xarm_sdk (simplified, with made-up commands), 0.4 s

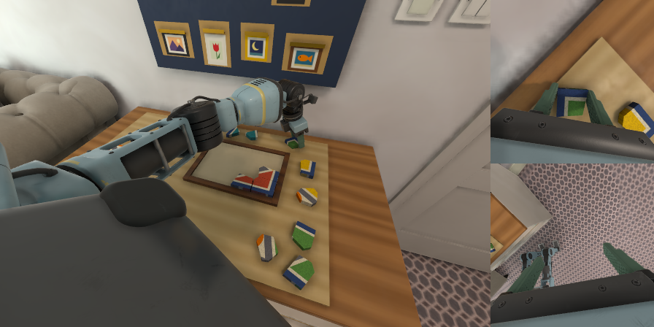R 376 -446 333, 0 0 -100, 0 -100 0, 110. L 750 294 28, 30 -18 -94, -53 -85 -1, 52. Base. Head 43 46. Camera 196 55 477, 51 48 -71, 68 -73 0
right.set_servo_cartesian([376.2, -446.0, 333.0, 180.0, -0.1, 0.0])
right.set_gripper_position(850)
left.set_servo_cartesian([750.2, 293.7, 27.8, -179.5, -20.5, -32.2])
left.set_gripper_position(403)
base.move(0.0, 0.0, 0.0)
head.move(42.9, 45.6)

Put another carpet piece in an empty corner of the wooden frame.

left.set_servo_cartesian([733.4, 301.2, 60.4, -180.0, -20.4, -25.7])
left.set_gripper_position(360)
base.move(-0.1, 0.2, 0.0)
